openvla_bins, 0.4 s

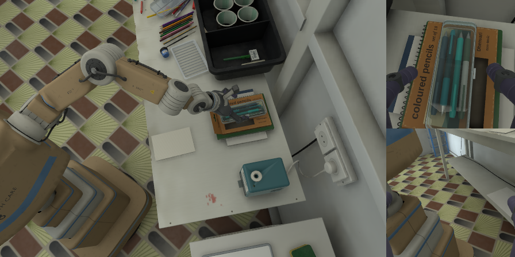R -412 450 797, 15 -84 52, 97 22 7, 126, tips 0 -74 146, 0 74 147. L 162 -78 903, 68 2 73, 36 86 -36, 78, tips 0 49 146, 0 -45 147. Camera 917, -7 -36 -93

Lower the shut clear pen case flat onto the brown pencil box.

128 128 128 128 128 128 255 128 128 128 128 128 128 71 122 98 128 128 127 155 128 128 128 128 128 128
